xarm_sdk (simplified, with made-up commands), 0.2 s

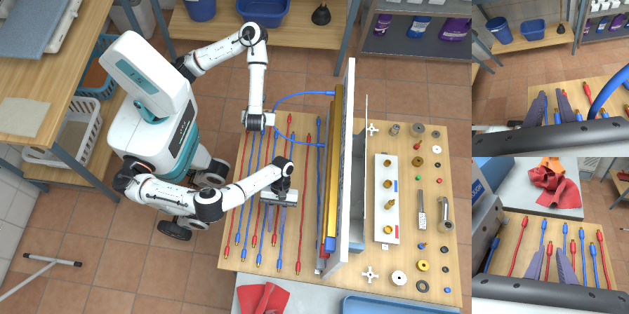R 541 -193 844, 9 -64 -77, -99 -14 0, 28. L 356 266 866, -10 64 -76, 99 15 0, 28. Base. Camera 607 -512 2159, -20 38 -90, 95 31 -8
right.set_servo_cartesian([541.0, -192.6, 843.6, -179.8, -40.1, -81.9])
right.set_gripper_position(188)
left.set_servo_cartesian([356.1, 265.6, 865.6, -179.8, -40.4, 98.3])
left.set_gripper_position(184)
base.move(0.0, 0.0, 0.0)

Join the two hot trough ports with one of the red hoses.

right.set_servo_cartesian([540.9, -192.6, 843.6, -179.7, -40.2, -82.0])
left.set_servo_cartesian([397.8, 272.6, 856.7, -179.8, -40.1, 98.0])
base.move(-0.1, -0.1, 0.0)
